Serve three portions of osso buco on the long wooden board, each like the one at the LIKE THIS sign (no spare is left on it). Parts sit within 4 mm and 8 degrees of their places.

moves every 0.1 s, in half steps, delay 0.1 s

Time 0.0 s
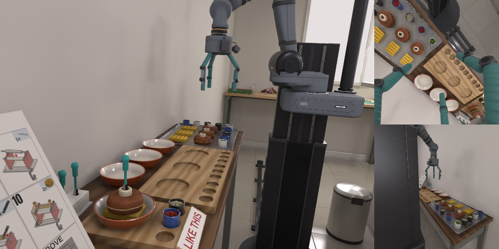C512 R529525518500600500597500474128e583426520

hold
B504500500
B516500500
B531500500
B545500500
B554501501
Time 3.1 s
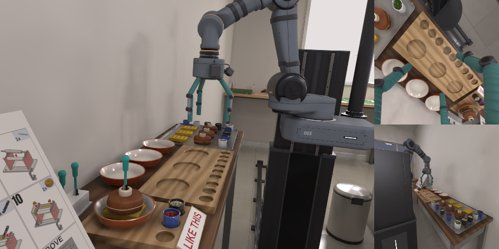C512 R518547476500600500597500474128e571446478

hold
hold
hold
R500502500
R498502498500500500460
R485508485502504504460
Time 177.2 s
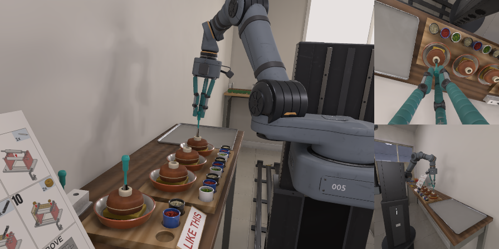C512 R515548503491600498573506432016e540463449

R500522500
hold
R500500500
hold
R500500500500500500503
hold
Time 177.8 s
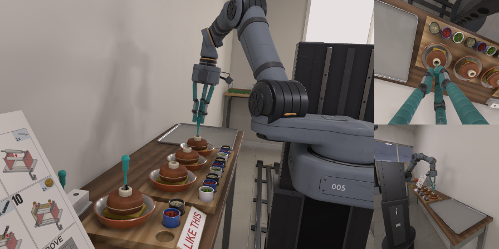C512 R515552503491600498573506432016e539464450

R500500500500500500515
hold
hold
hold
R500496500
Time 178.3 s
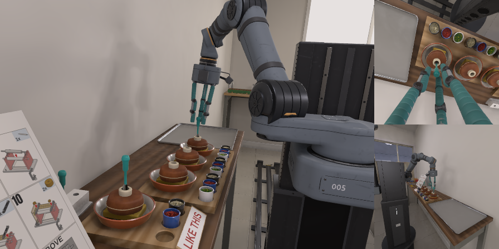C512 R515552503490600498573506432032e539464450

R500476500
R498456496
R487452481
R472464460
R456480435
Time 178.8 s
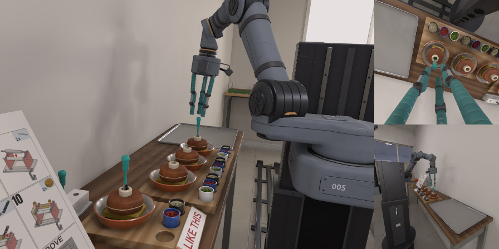C512 R513544501490600499573506432032e540462447

R443494415
R440500409
R440502409
R439502412
R439502412
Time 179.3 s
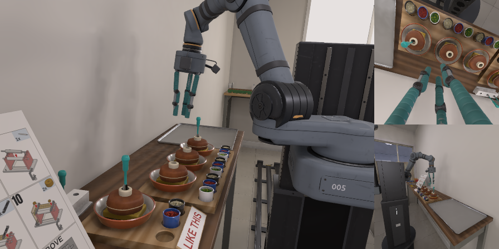C512 R498542478491600499573506432032e535458430

R438502410
R440502409
R440502409
R441502411
R439502412
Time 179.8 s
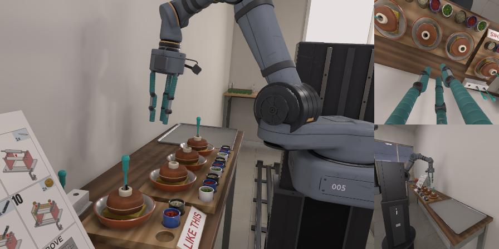C512 R481543453491600499573506432032e529456414

R439502412
R439502412
R438502410
R438500410498500502500
R438502410
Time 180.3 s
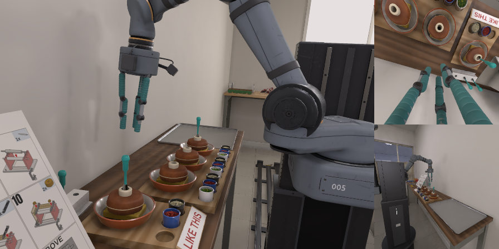C512 R464543428491600499573506432032e523458402

R441502411
R441502411
R439502412
R439504412
R441516413
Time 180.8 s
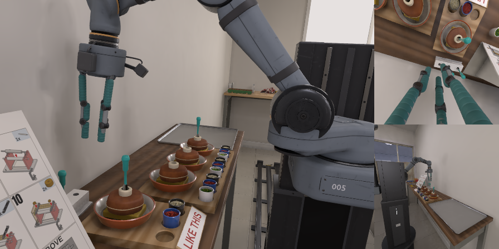C512 R448544404491600498573506432032e513463392

R445528419
R461538444
R478542473498500502500
R492526492
hold
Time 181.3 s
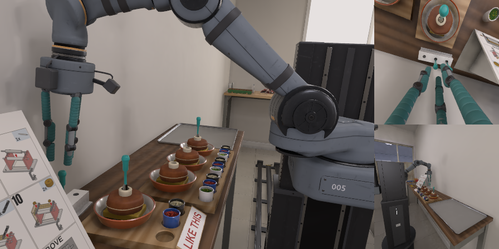C512 R437553388491600498573506432032e503472384

R502500500
hold
hold
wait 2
R498500502
R498500504
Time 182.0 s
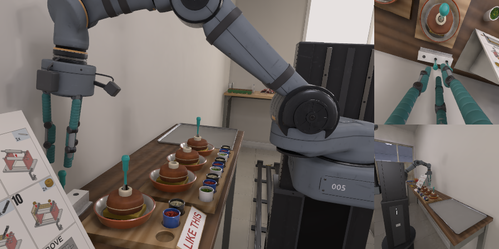C512 R437553388490599498573506432032e503472384

hold
hold
hold
R498522500
R494544502
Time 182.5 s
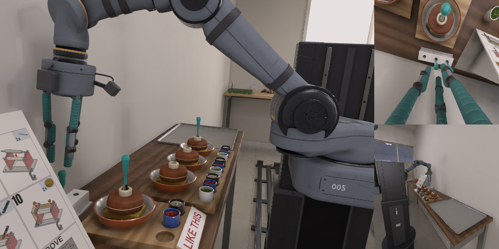C512 R437553389490599498573506432032e503472385

R494548502e490524495
R498538500
R502522498
hold
hold
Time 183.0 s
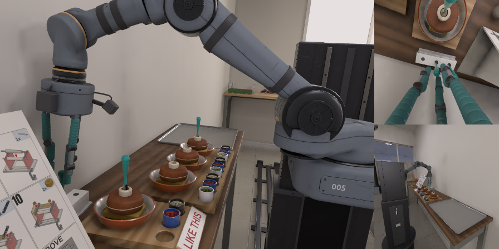C512 R436563389490599498573506432032e501476384

R500500502500500500487
hold
hold
hold
R498500500500500500497
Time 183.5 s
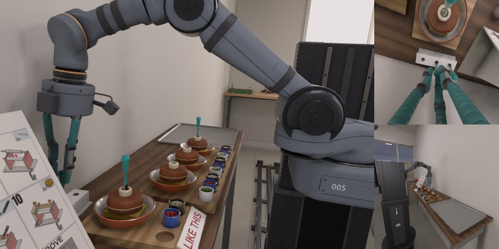C512 R436563389490599498573506432018e501476384

hold
R500500500500500500497
hold
hold
R500500500500500500496
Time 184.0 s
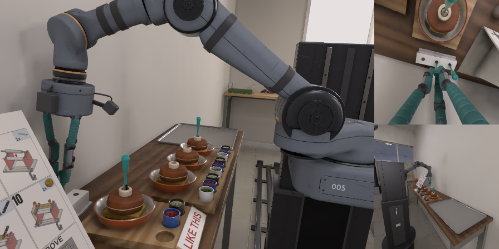C512 R436563389490599498573506432016e501476384

R500500500500500500509
hold
hold
R500500498
hold
hold
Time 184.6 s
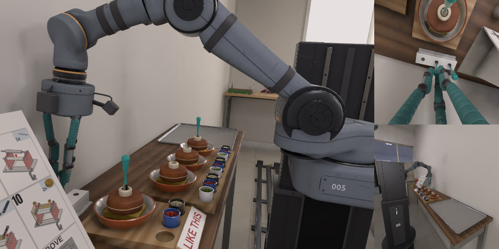C512 R436563389490599498573506432016e501476384

hold
R500474500
R502448502
R513440511
R524450527
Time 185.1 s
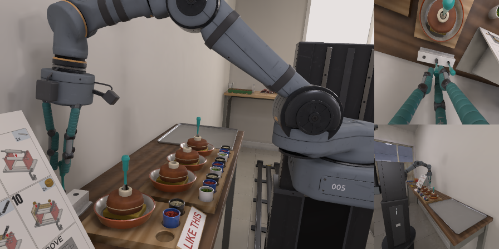C512 R437556389490599498573506432016e502474384

R545464549
R562478570
R573484578
R573486580
R571488580
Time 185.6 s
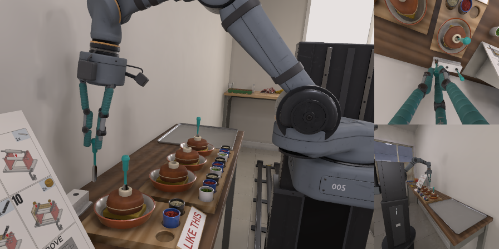C512 R451548406489599497573506432016e514464390

R571490582
R573490582
R573488582
R571488580
R571488580
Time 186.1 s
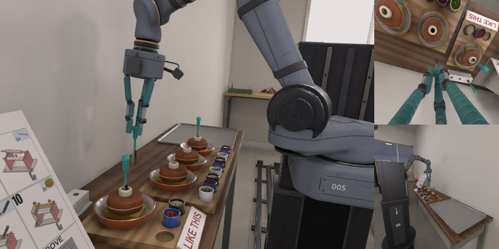C512 R471545428489599497573506432016e527457398

R571488580
R573488580
R573488580
R571490580
R569490580
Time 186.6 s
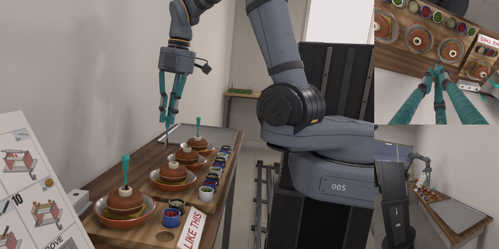C512 R491541450489599497573506432016e535453407

R569492576
R556498563
R539506544
R517506521502500500500
R504502506
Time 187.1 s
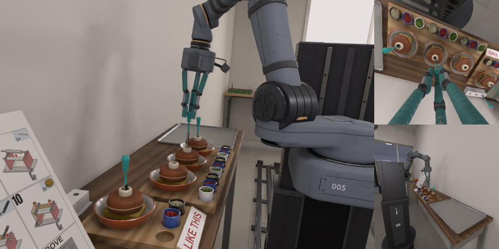C512 R505541467489599497573506432016e540453417

hold
hold
R496528500500500498500
R494554502
R496554502500500498500
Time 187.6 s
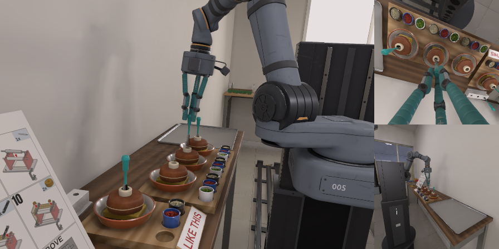C512 R505547467491600497573505432016e538454419

R498538500
R502520500
hold
R500500500
hold
R500500498500500500510
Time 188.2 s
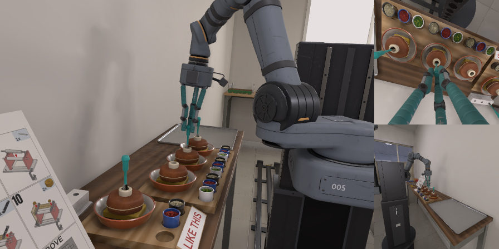C512 R505552467491600498573505432016e537455420

R500500498500500500503
R500500500500500500515
hold
hold
hold
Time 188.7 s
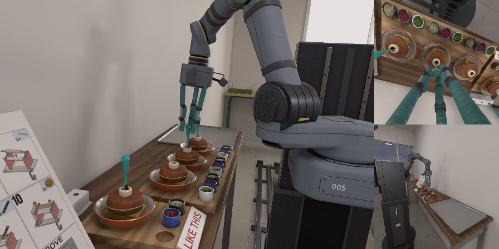C512 R505552467491600498573505432031e537455420

R500496500
R500474500
R498452496
R487448483
R472458464500496500500
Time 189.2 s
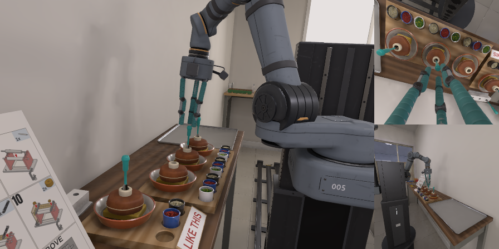C512 R504545466491600498573505432032e538454418

R452478441500494500500
R439496424500492500500
R435506418500492500500
R437510418500492500500
R437512418500492500500
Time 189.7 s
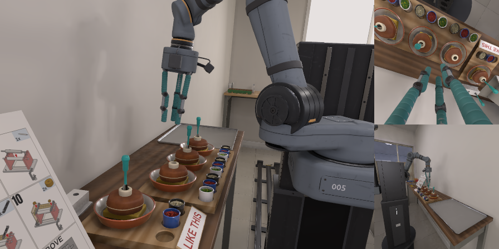C512 R490542448491600498577506437032e536453408

R435510418500492502500
R435510418500492502500
R437510420500490502500
R435510420500490502500
R435510420500492502500
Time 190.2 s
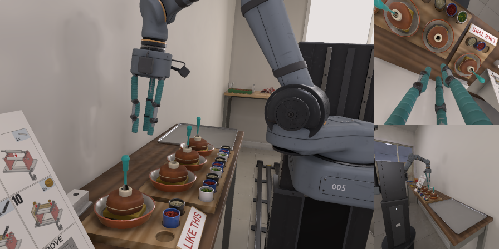C512 R472545425491600498582506443031e529455398

R437510418500492502500
R437510418500492502500
R435512420500492502500
R435512420498492502500
R435510420498492502500
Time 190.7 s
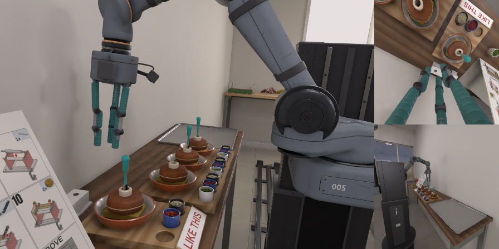C512 R455548403491600498586506450032e518460390

R435510418500490502500
R435510420500490502500
R437512422500492502500
R450516441500494502500
R468518462
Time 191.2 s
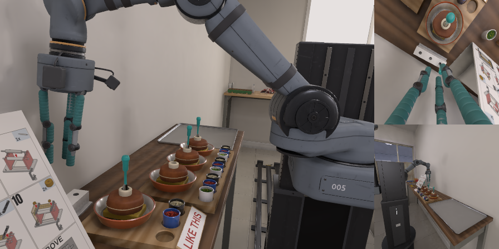C512 R438551381492600498590507457031e504470382

R483510483
hold
R500500500498498502500
R500500500
hold
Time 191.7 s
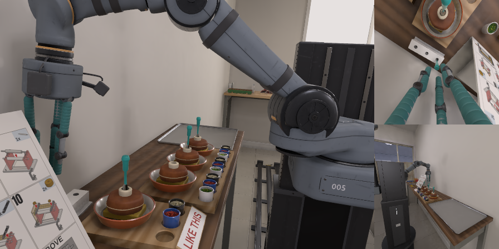C512 R435553377491600497591507458032e501474379

R500504500
R498522500
R494542498
R494546498e493522490
R498538500
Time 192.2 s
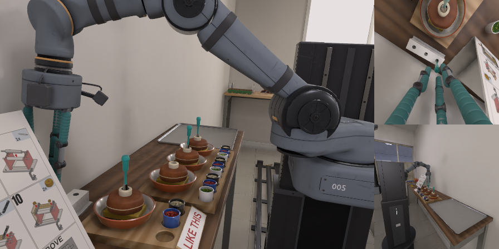C512 R434559377491600497591507458031e500476379

R500522500
hold
hold
R500498500500502500487
hold
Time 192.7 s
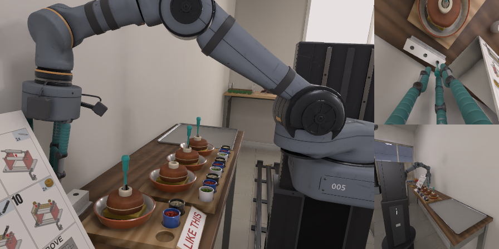C512 R434563377491600497591507458032e499478378

hold
hold
R500500500500500500497
hold
R500500500500500500497
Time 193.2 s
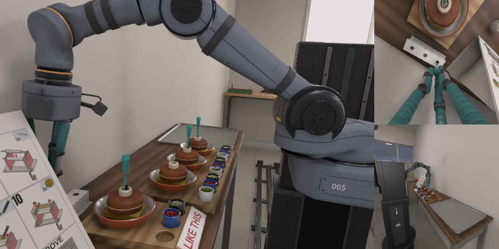C512 R434563377491600497590507458017e499478378

hold
hold
R500474500500500500496
R504446502500500500509
R517434511
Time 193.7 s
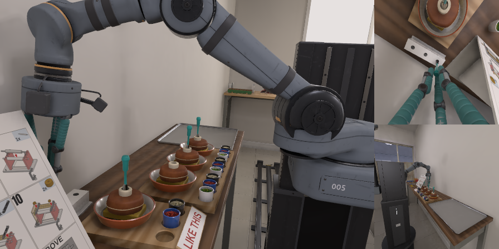C512 R434559377490599497590507458016e500477378

R532438526
R553454547
R572470564
R582480569
R584486571
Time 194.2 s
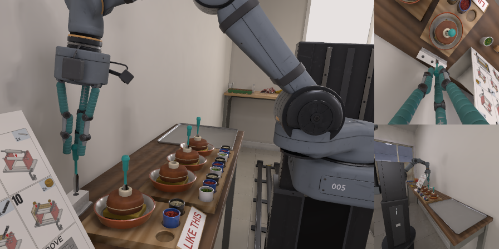C512 R447546388489599497590508458016e511465382

R582490571
R582490571
R582488571
R582488571
R582488571
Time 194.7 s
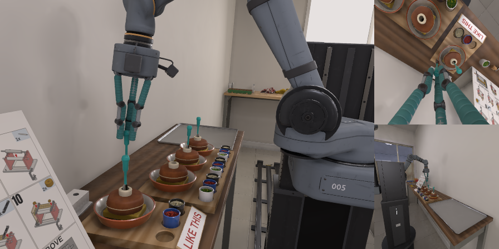C512 R470543408489599497590508458016e529455388

R583488573
R581490573
R578492569
R563498556
R544506539
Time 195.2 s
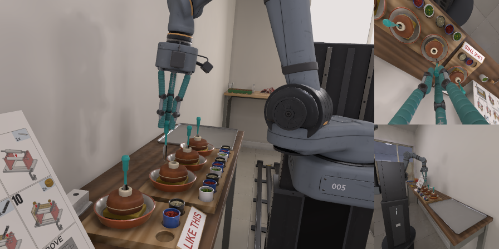C512 R491540427490599497590508458016e542450392

R521508521
R506504508
hold
hold
R496526500502500500500
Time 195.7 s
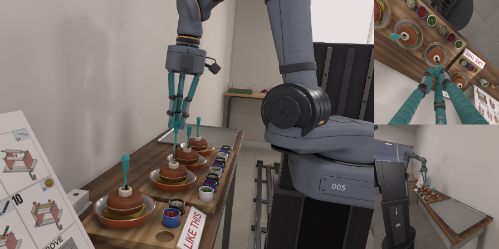C512 R496541430491600497590507458016e544449394

R494552502
R496554500502500500500
R500538500
R502520500
hold
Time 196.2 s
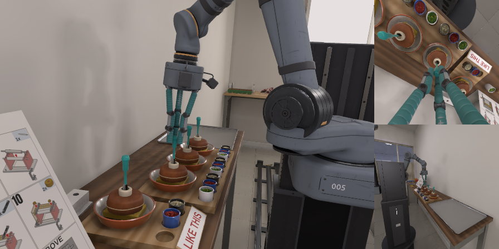C512 R495552431491600498590507458016e540451396

hold
R500500500500500500510
R500500500500500500503
R500500500500500500515
hold
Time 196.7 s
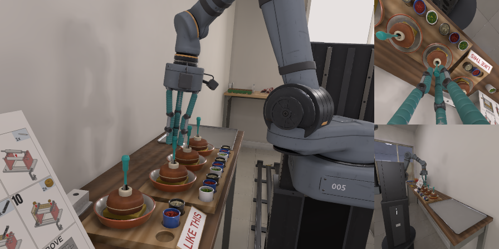C512 R495552431491600498590507458019e540451396

hold
hold
R500496500
R500478500
R502458502
